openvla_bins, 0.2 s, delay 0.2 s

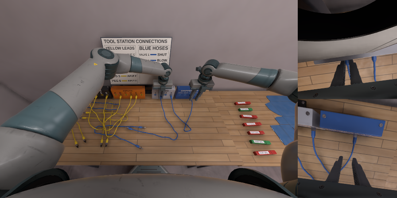R 318 -2 738, 0 61 79, 100 0 0, 30. L 94 -16 822, 1 60 80, 100 0 -1, 12. Base. Head 0 52. Camera 701, 0 -61 -79

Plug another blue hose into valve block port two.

128 128 128 128 128 128 60 128 128 128 128 128 128 60 128 128 128 128 128
